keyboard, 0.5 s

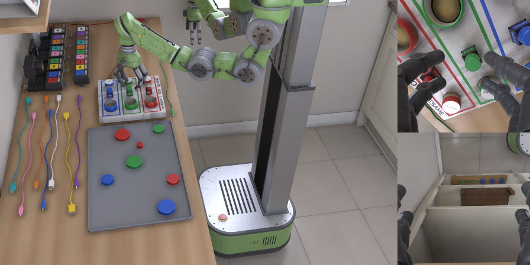R 5 1161 2059, 0 100 0, 17 0 -98, 126, tips 18 -74 147, 18 74 147, -18 74 147, -18 -74 147. L -236 1068 1500, 0 100 0, -94 0 33, 44, tips 18 30 147, 18 -30 146, -18 -30 146, -18 30 146. Base. Camera 1157, 2 66 75, 100 -3 0

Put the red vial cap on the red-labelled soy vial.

L> d13 r2 s64 q40
